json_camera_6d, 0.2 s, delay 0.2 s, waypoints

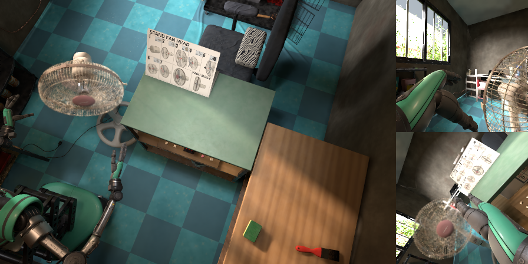R -477 119 1373, -71 -69 15, 70 -66 28, 47, tips 69 88 86, 34 145 95, 6 155 101, -23 148 93, -49 124 82. L -955 -144 1452, 45 -59 67, 42 80 42, 96, tips 15 12 123, 21 -106 124, 4 -106 125, -13 -107 122, -28 -104 102. Base. Camera 2259, 0 -28 -96
{"right": {"position": [-0.477, 0.119, 1.373], "rotation": [0.090, -0.305, -0.948, 0.697, -0.661, 0.279], "gripper": 0.047, "thumb": [0.069, 0.088, 0.086], "index": [0.034, 0.145, 0.095], "middle": [0.006, 0.155, 0.101], "ring": [-0.023, 0.148, 0.093], "little": [-0.049, 0.124, 0.082]}, "left": {"position": [-0.955, -0.144, 1.452], "rotation": [0.789, -0.090, -0.608, 0.417, 0.805, 0.423], "gripper": 0.096, "thumb": [0.015, 0.012, 0.123], "index": [0.021, -0.106, 0.124], "middle": [0.004, -0.106, 0.125], "ring": [-0.013, -0.107, 0.122], "little": [-0.028, -0.104, 0.102]}, "base": [0.000, 0.000, 0.000]}

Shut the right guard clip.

{"right": {"position": [-0.473, 0.119, 1.376], "rotation": [0.095, -0.306, -0.947, 0.696, -0.660, 0.283], "gripper": 0.047, "thumb": [0.068, 0.088, 0.086], "index": [0.034, 0.146, 0.094], "middle": [0.006, 0.158, 0.097], "ring": [-0.023, 0.148, 0.093], "little": [-0.049, 0.124, 0.082]}, "left": {"position": [-0.951, -0.144, 1.453], "rotation": [0.792, -0.089, -0.604, 0.413, 0.806, 0.424], "gripper": 0.096, "thumb": [0.014, 0.012, 0.123], "index": [0.021, -0.107, 0.124], "middle": [0.004, -0.106, 0.125], "ring": [-0.013, -0.107, 0.122], "little": [-0.028, -0.104, 0.103]}, "base": [0.033, -0.076, 0.172]}
